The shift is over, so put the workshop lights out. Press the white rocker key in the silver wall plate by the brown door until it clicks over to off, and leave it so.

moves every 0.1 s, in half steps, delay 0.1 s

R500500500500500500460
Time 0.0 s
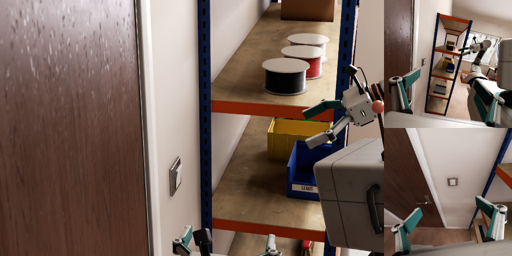C523 R570655615414550514511491599144e653690648 L515660502522507597597500478144e488726393

R489506503499502499460
R473514508499502499460
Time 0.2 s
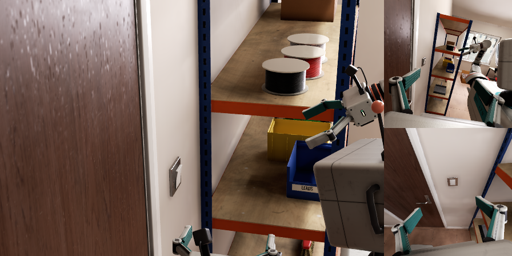C523 R570655615414550514511491599144e653690648 L515660502522507597597500478144e488726393

R449530515497504494460
R428544520496506493460
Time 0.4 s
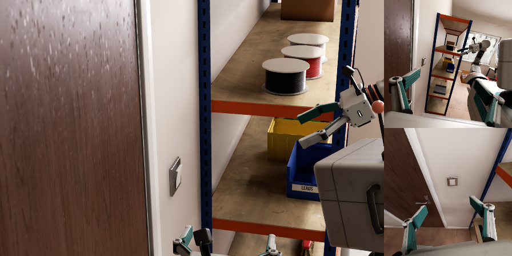C523 R566657616415551515512492599103e651690649 L515660501522507597597500478144e488726393

R413556525496510490460
R403564526494510492460
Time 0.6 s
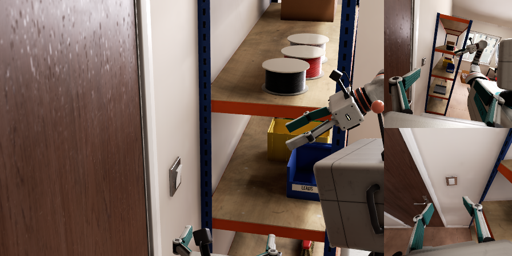C523 R558662618417554516515493599063e648690651 L515660502522507597597500478144e488726393

R399568528494510492460
R397572529494510492460
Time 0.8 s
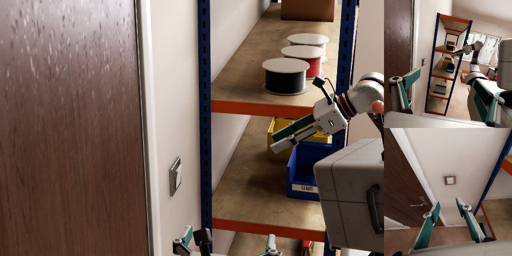C523 R552666620419556517517494598036e647689651 L515660501522507597597500478144e488726393

R397572529494510492476
R399570528494510492500
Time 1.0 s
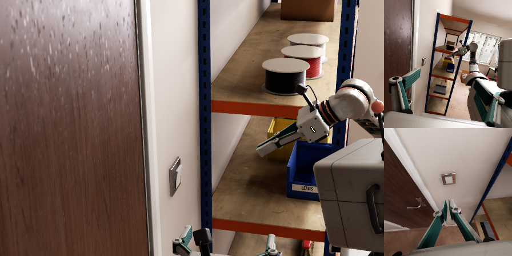C523 R542673623421559519520495598003e644689652 L515660502522507597597500478144e488726393

R397568529494510492500
R395564530494510492500e460450498
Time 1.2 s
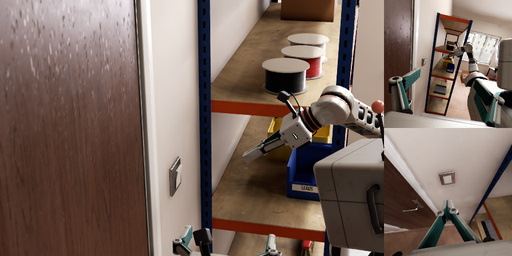C523 R533679625424561520523497597000e641686653 L515660501522507597597500478144e488726393

R390560531494510492500
R389556530494510492500
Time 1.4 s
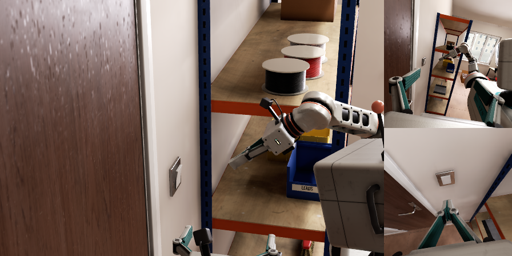C523 R524685628426564521526498597000e638681652 L515660502522507597597500478144e488726393

R392546530496508493500
R399536528494508494500
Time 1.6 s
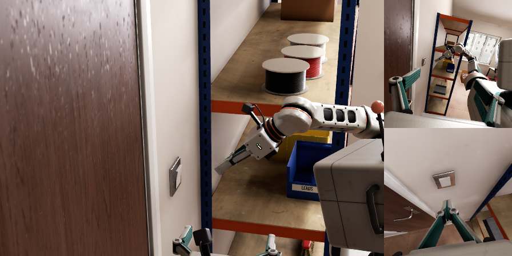C523 R514690630429567523529498596000e634674651 L515660502522507597597500478144e488726393

R413524525496506496500
R427514522497504497500
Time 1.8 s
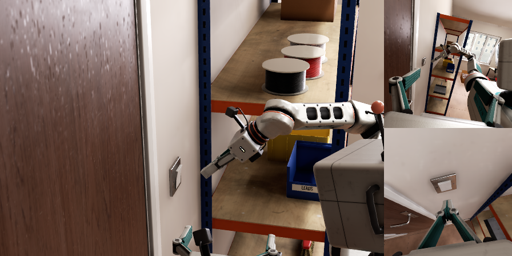C523 R504693633432570523532499595000e625665649 L515660502522507597597500478144e488726393

R444506516499502499500
R462502511
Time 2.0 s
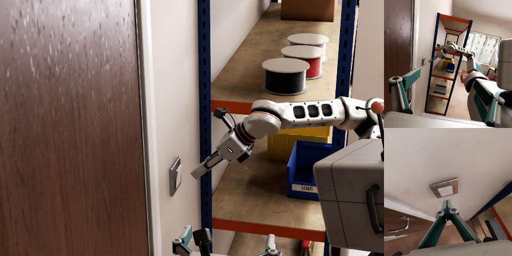C523 R499694635433571524533499595000e622663648 L515660502522507597597500478144e488726393

R478498506
R489498503
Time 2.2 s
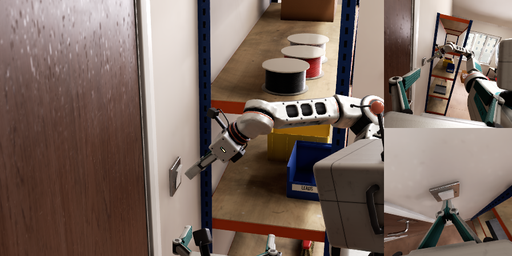C523 R496695635434571524533499594000e619661648 L515660501522507597597500478144e488726393

hold
hold
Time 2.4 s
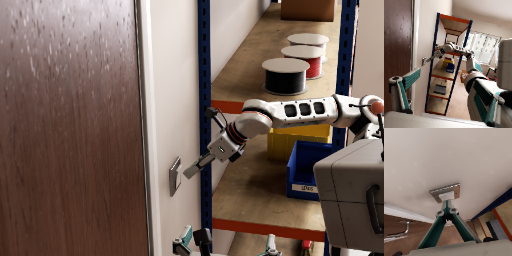C523 R495694636433571524533500594000e618660647 L515660501522507597597500478144e488726393

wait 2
R499500501
R494500503
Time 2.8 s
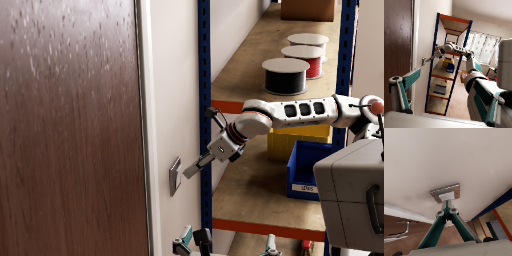C523 R495694636433570524533500595000e618660647 L515660501522507597597500478144e488726393

R490500502
R489500503
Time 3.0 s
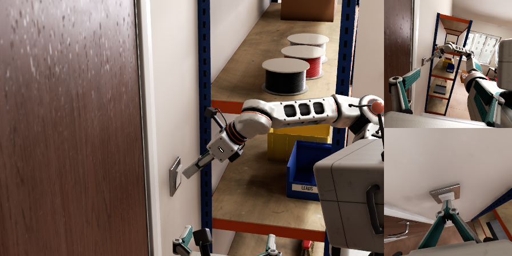C523 R495694636433570524533500594000e618660647 L515660501522507597597500478144e488726393

R489500503
R489500503
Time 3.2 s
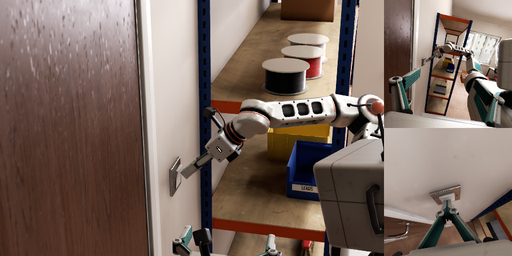C523 R494694636433570524533499594000e617660647 L515660501522507597597500478144e488726393

R489500503
R489500503
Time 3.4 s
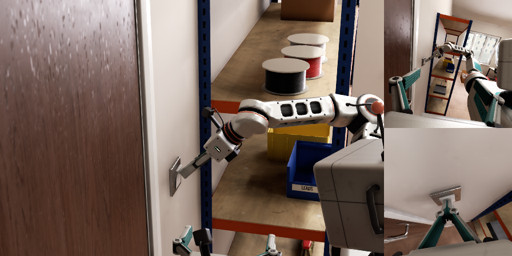C523 R493694636433570524533499594000e616659647 L515660502522507597597500478144e488726393

R489500503
R489500503
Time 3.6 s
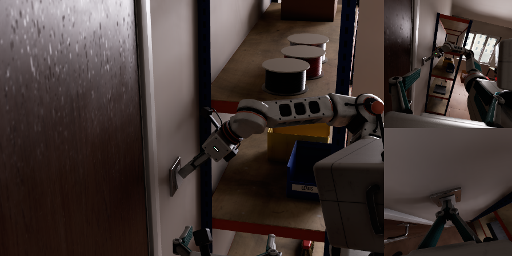C523 R492694637433570524533500594000e615659647 L515660501522507597597500478144e488726393

R500500500
hold
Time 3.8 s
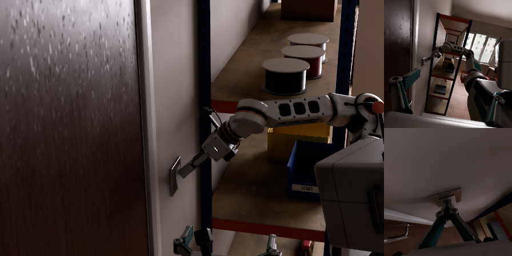C523 R492694637433571523533500594000e615659647 L516660501522507597597500478144e488726393

hold
hold
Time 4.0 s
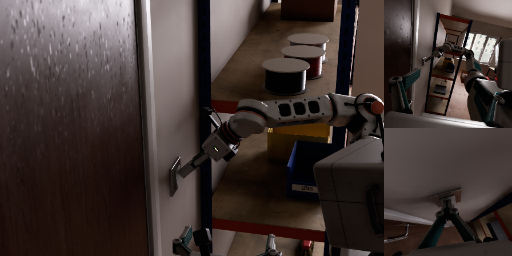C523 R492694637433570524533500594000e615659647 L515660501522507597597500478144e488726393

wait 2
R513500495
R528500491500500500540
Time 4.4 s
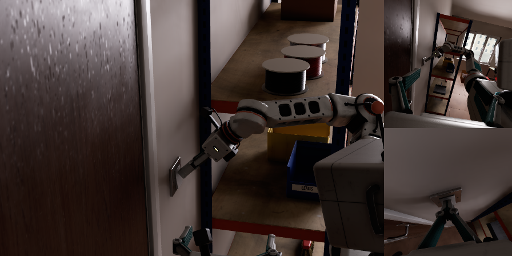C523 R492694637433570524533500594000e615659647 L515660501522507597597500478144e488726393

R552496486499500501540
R573490481500500500540
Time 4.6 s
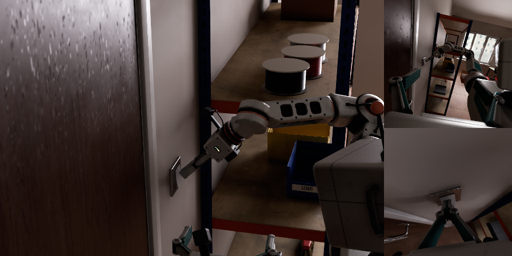C523 R494694636433570524533500594000e617660647 L515660501522507597597500478144e488726393

R591480476500502500540
R600472473500502500540
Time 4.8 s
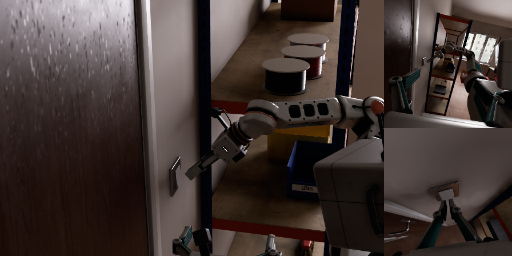C523 R499694635432570523533500595021e622662648 L515660501522507597597500478144e488726393

R598468472499500499540
R591470474500500497540
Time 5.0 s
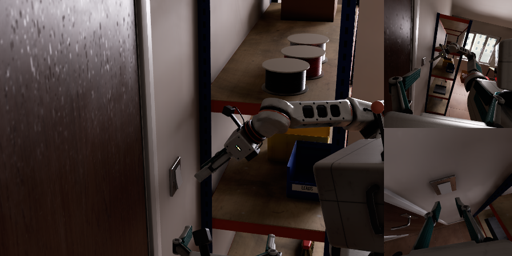C523 R510690632432569524533500594066e631668649 L515660501522507597597500478144e488726393

R574476480500500497540e540524499
R556482484500500497540e527516498
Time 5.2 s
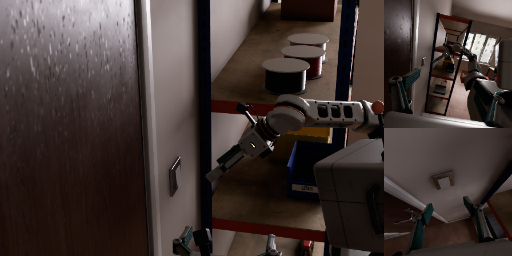C523 R518688629432569523533500594098e636670649 L515660502522507597597500477144e488726393

R532490492500500497537e513508498
Re506500497
